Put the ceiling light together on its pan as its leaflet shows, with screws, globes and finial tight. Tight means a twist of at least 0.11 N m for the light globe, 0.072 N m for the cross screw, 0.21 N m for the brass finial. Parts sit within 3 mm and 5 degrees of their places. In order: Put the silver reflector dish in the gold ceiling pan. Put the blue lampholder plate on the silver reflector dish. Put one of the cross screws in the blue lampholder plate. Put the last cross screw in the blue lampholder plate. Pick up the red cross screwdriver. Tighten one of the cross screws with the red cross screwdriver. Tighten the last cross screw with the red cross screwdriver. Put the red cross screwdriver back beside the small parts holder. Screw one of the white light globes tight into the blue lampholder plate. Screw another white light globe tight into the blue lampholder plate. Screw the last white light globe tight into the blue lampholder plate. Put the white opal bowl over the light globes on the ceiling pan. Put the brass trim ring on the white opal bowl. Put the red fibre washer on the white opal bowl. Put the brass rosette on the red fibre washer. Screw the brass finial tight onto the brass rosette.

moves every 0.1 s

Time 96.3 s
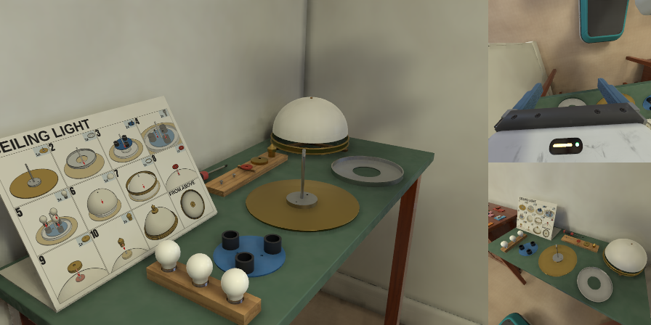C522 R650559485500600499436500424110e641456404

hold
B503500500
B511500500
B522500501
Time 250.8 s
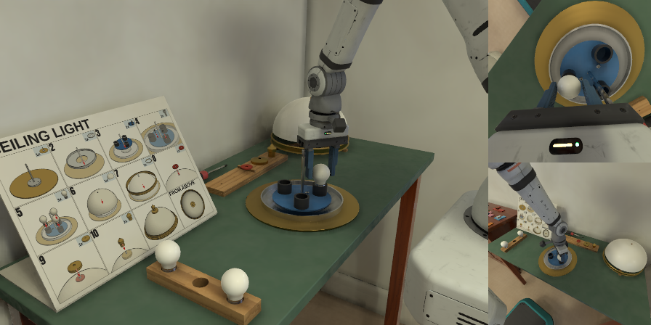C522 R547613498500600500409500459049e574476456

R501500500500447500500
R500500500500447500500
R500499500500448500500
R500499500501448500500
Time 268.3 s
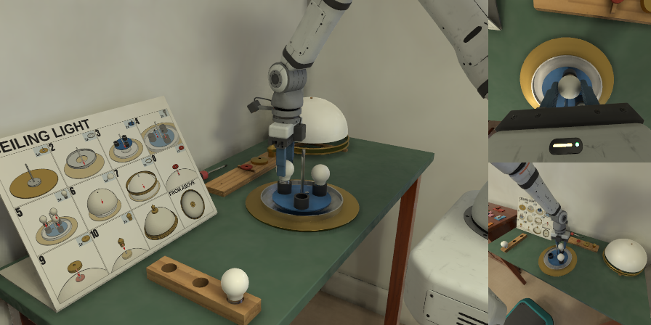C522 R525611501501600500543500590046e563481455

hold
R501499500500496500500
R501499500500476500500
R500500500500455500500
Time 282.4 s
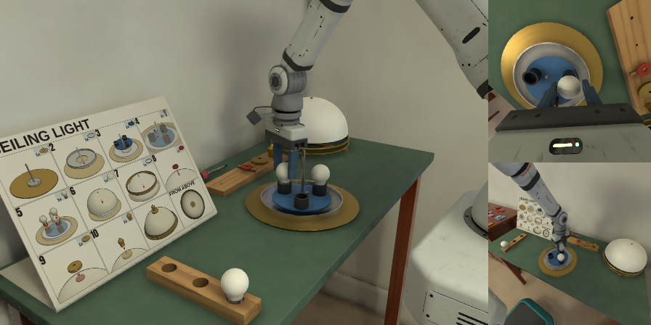C522 R525613501500600499440501580049e563482456

R500500500501448500500
R500499500500447500500
R500499500500447500500
R500500500500447500500
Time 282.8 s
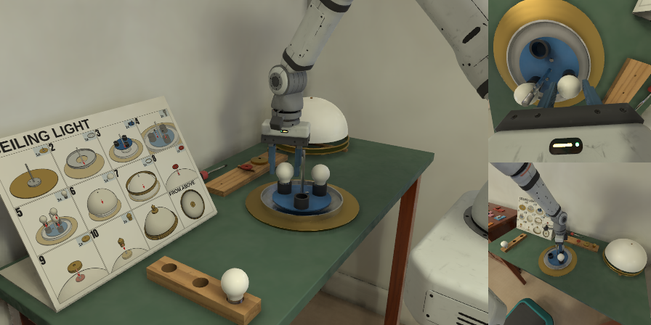C522 R525612501500600500403500524049e563482456

R500500500500447500500
R500500500500447500500
R500500500500447500500
R500500500500448500500
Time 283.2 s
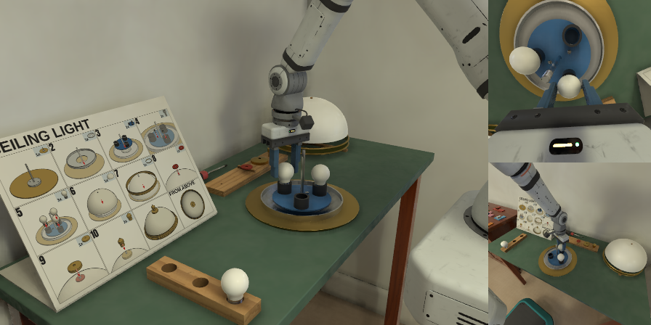C522 R525613501500600499420500440049e563482456

R500500500501448500500
R501499500501447500500
R500499500500447500500
R500500500500447500500
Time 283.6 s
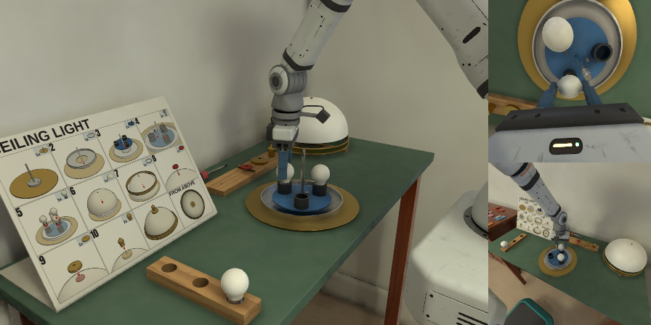C522 R525612501500600500477500403049e563482456

R500500500501451500496
R501500500501469500500
R500500500500489500500
R500500500500498500496
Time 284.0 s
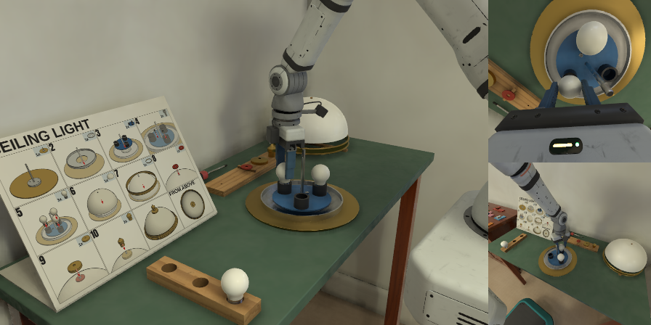C522 R525613501500600500533500406045e563482456

R500499500500500500500
R500499501500501500496
hold
hold
R500499501500500500500
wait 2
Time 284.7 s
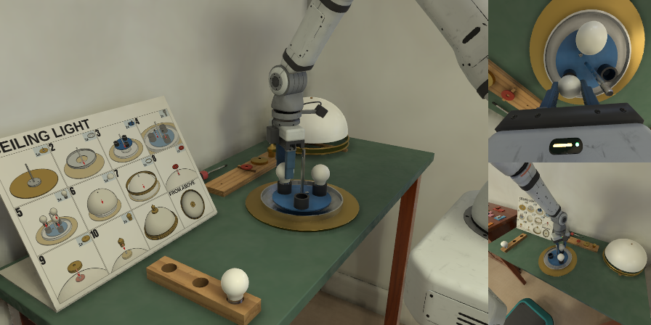C522 R525613501500600500533500406042e563482456

R500500501500520500500
R500500501500541500500
R500500500500549500500
R500500500500550500500
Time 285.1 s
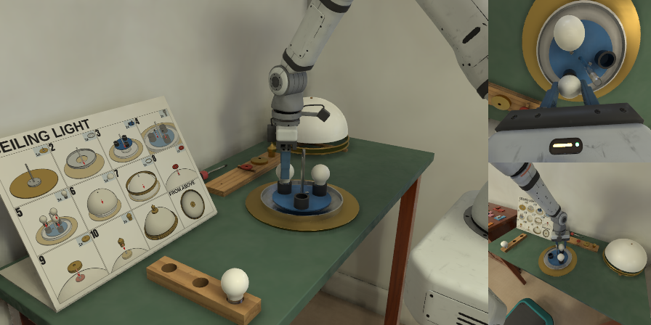C522 R525613501500600500487500401042e563482456

R500500500499550500500
R500500500499549500500
R500500500500549500500
R500500500500549501500
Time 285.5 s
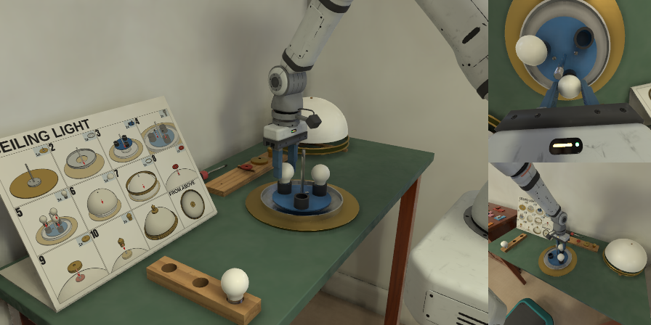C522 R525613501500600500423500436042e563482456

R500500500500549501500
R499500500499549500500
R499500500499549501500
R499500500500547501500
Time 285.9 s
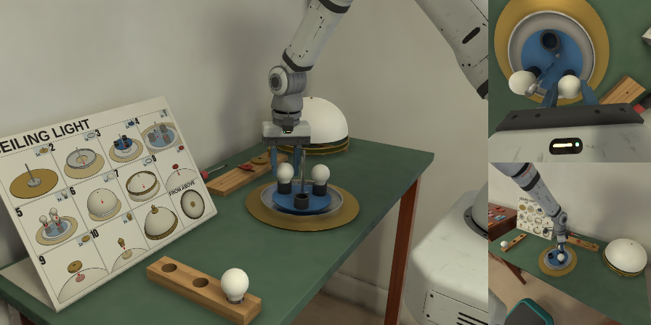C522 R525613501500600499400500503042e563482456

R499500500500536500500
R499500500500524501500
R499499500500519501500
R499499500500518500500
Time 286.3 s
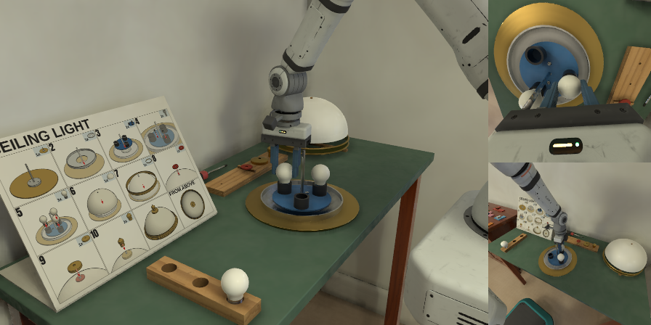C522 R525613501500600500411501545042e563482456

R499499500500518500500
R499499500500517501500
R499499500500513501500
R499499500500509500500
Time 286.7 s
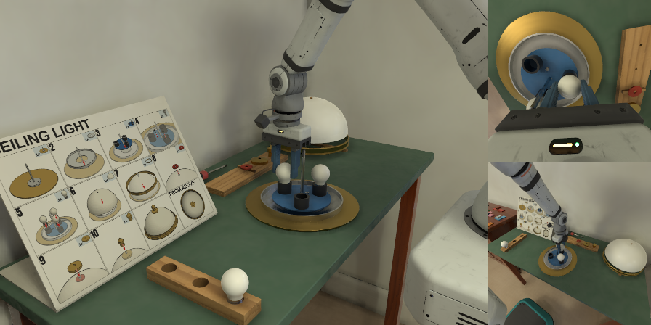C522 R525613501500600499423500564042e563482456

R500500500500497500500
hold
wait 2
R500500500500499500496
R500500500500499500514
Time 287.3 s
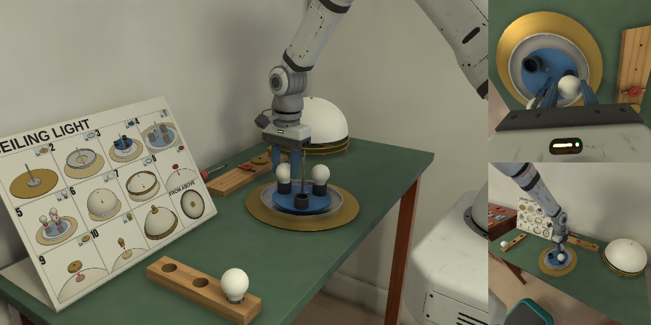C522 R525613501500600499422500563042e563482456

R500500500500500500511
hold
hold
hold
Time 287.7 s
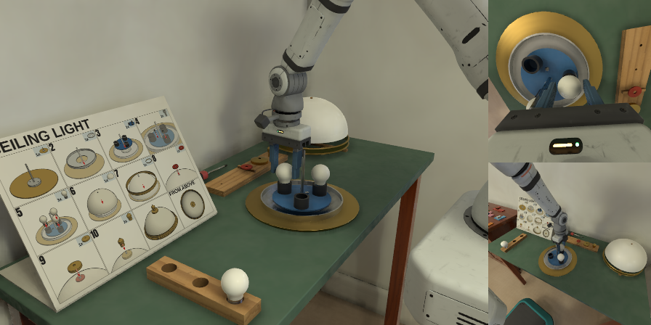C522 R525613501500600499422500563052e563482456

hold
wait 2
R500478500
R500458498500499500500
R498456490500494500500
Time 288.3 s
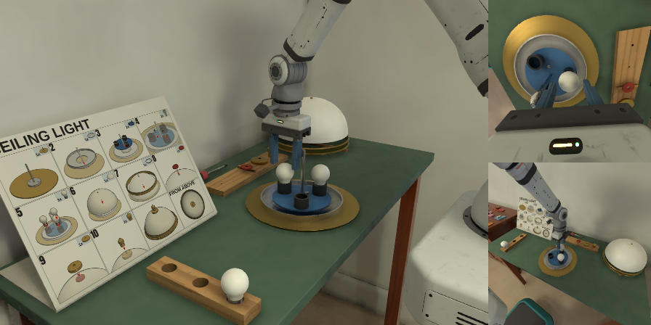C522 R525604501500600500422500562052e566477452

R496468481500488500500
R491480471500481500500
R489488461500476500504
R488495453500471500500
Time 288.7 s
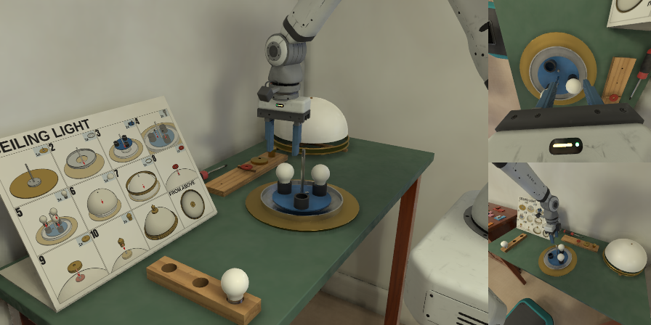C522 R523595491500600500410500544052e569470442

R486500448500468500500
R485503445500466500500
R485505443500465500500
R485505443500465500500
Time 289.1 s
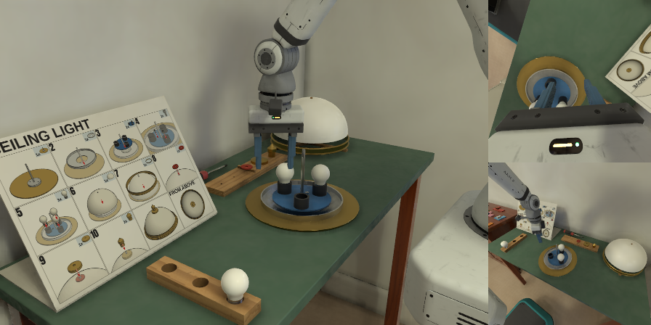C522 R516595465500600501400500491056e566466430

R485506443500465500503
R484506443499465500500
R484506443499465500500
R485505443499465500497
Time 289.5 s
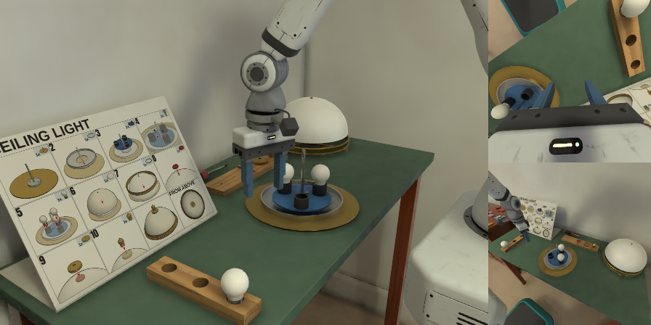C522 R509598441500600501419501442059e562466420

R485505442500464500500
R484505442500464500500
R484506442499465500500
R484506443499465500500
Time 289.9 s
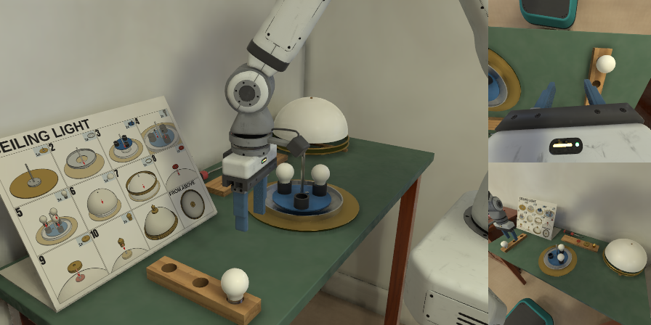C522 R503600416500600501460501408056e558467408

R485507446499467500500
R489513458499474500500
R492518472499483501504
R496513487499492501500
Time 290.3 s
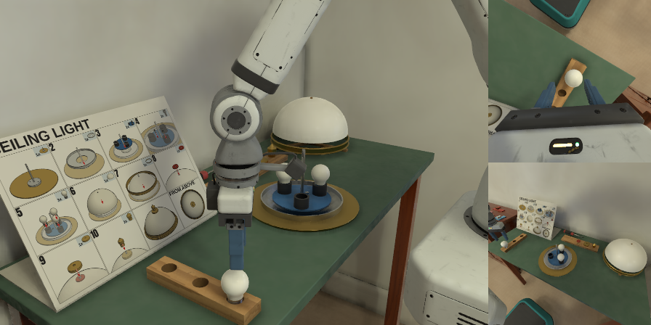C522 R499604399500600501496501400056e551470399

hold
R500500500500500500500
R500500500500500500497
hold
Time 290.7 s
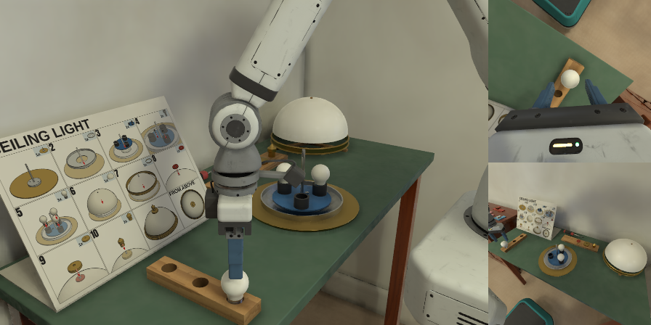C522 R498607397500600500500500400060e550471399

hold
hold
hold
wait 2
R498506500500500500496
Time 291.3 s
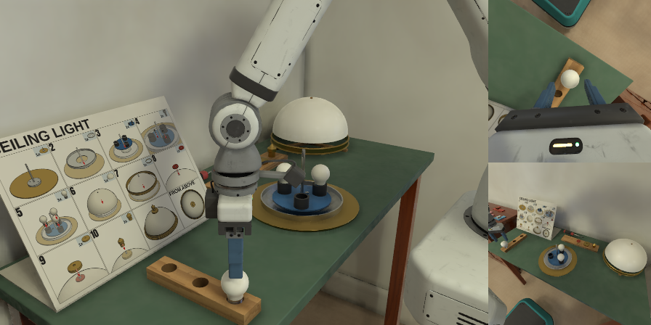C522 R498607397500600500500500400057e550471399

R497512500500501500500
R498514500
R499513500
R500513500
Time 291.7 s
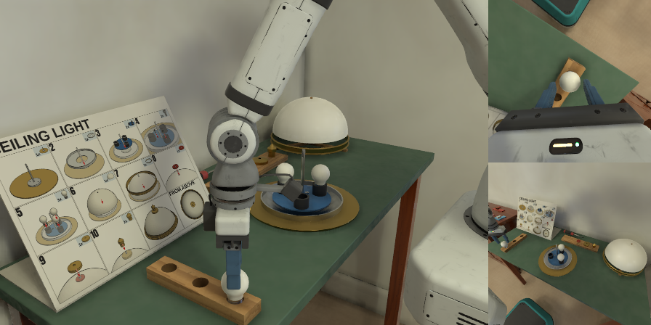C522 R497613397500600500499500400053e546474399

R500513500
R500511500
R500508500
R500504500
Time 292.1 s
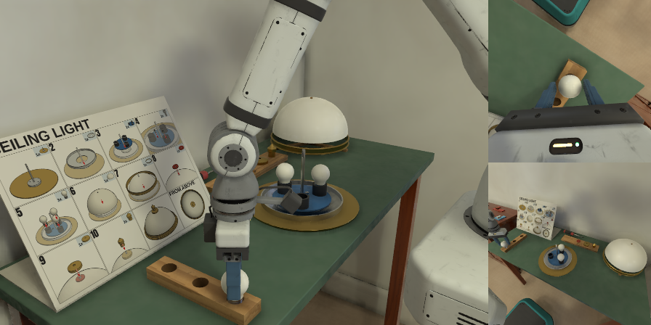C522 R497617397500600500499500400053e543477398

hold
hold
R500500500500500500496
R500500500
hold
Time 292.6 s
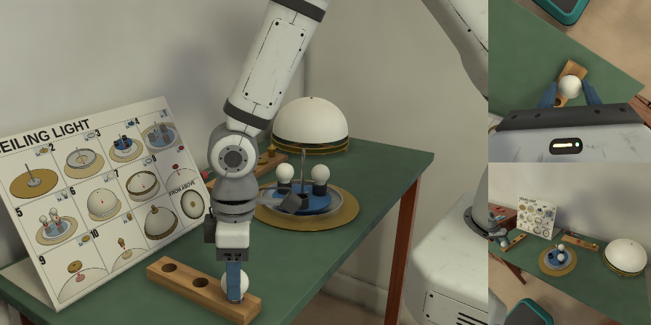C522 R497617397500600500499500400049e543477398

R500499500500500500496
hold
R500500500500500500496
hold
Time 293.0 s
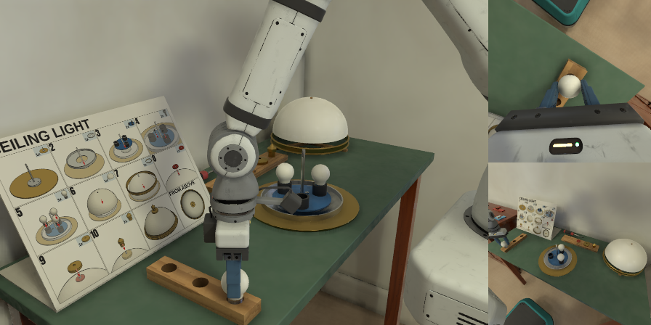C522 R497617397500600500499500400042e543477398

R500500500500500500496
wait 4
R500493500
R500486500
R501479500
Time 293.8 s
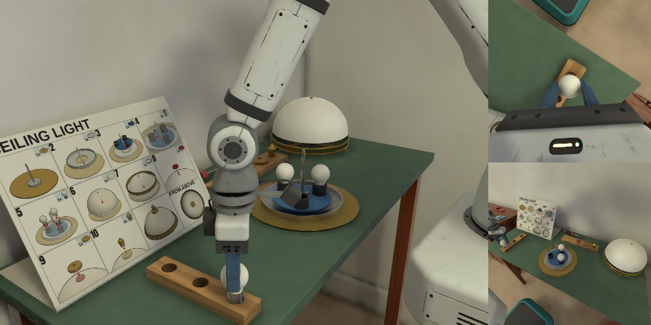C522 R497613397500600500499500400042e545475399

R502477503500498500500
R507478517500490500500
R514482533500481499500
R520488546500473500500
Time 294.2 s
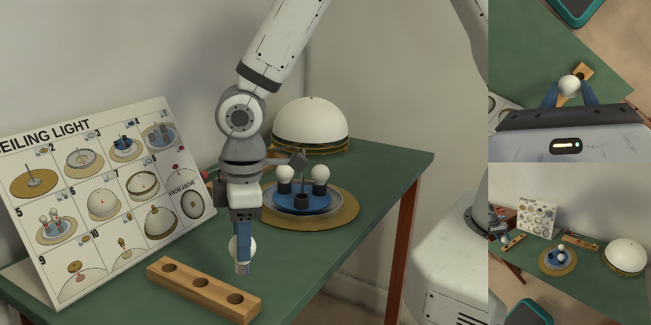C522 R500605404500600500514500401042e552470403

R523493553501469500500
R525496556501467500500
R525496557501466500500
R525496557501466500500
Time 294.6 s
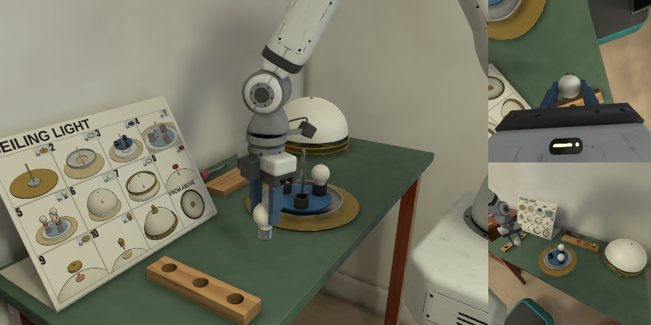C522 R510603427500600499558499419042e560466414

R524496557501466500500
R525496558501466499500
R525496558502467499500
R525496557502467500500
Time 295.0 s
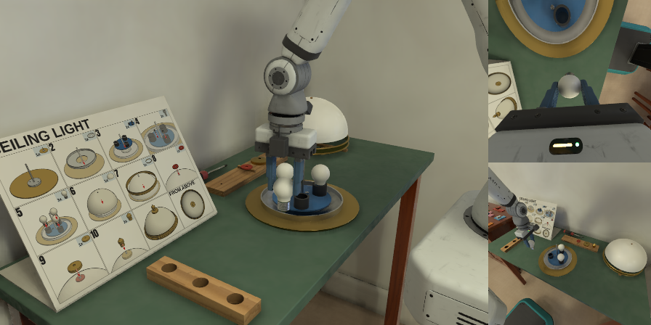C522 R521601452500600499590500457042e566465426

R525496557501466500500
R524497556501467500500
R522499552501470500500
R516507538501477499500
